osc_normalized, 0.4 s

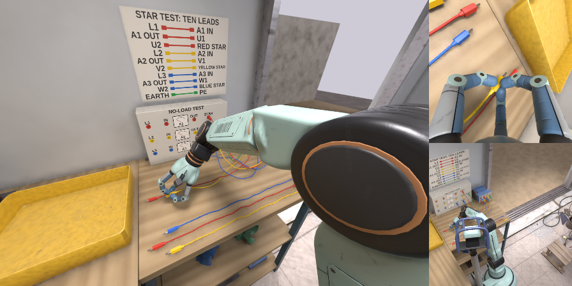R 469 180 905, 5 61 -79, 89 33 31, 8, tips 0 -14 132, 7 5 132, -11 7 133. Base. Head -24 30. Camera 100 173 1307, 79 -35 -51, -41 -91 0

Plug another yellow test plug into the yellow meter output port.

[0.139, -0.116, 0.071, 0.012, -0.005, -0.275, 1.00, 0.000, 0.000, 0.000, 0.000, 0.000, 0.000, 0.000, 0.000, 0.000, 0.000, 0.000, 0.000, 0.000, 0.000]
